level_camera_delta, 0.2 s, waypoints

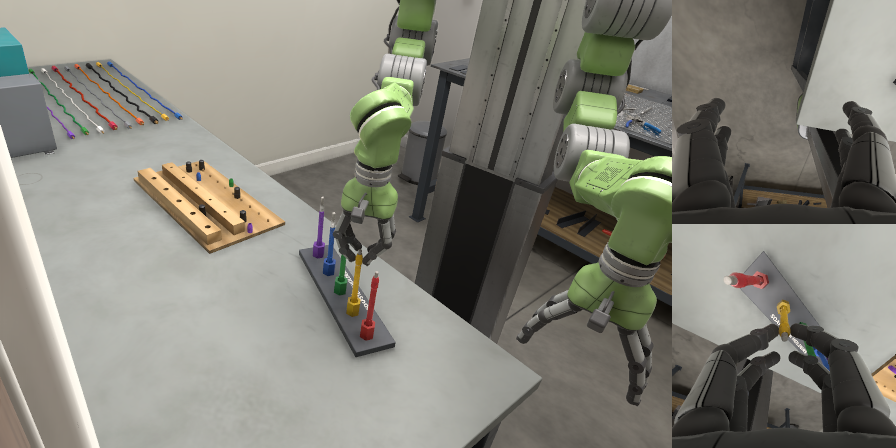R 91 521 723, 0 100 0, -96 0 29, 11, tips 18 -12 147, 18 14 147, -18 13 146, -18 -13 146. L 379 493 469, 0 100 0, -76 0 65, 126, tips 18 74 147, 18 -74 147, -18 -74 147, -18 74 147. Base. Camera 670, 4 54 84, 100 -8 0

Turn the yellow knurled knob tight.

R500500500500501500489t500510495i500486494m500487494r500513494 L500500500500500500500 B500500500
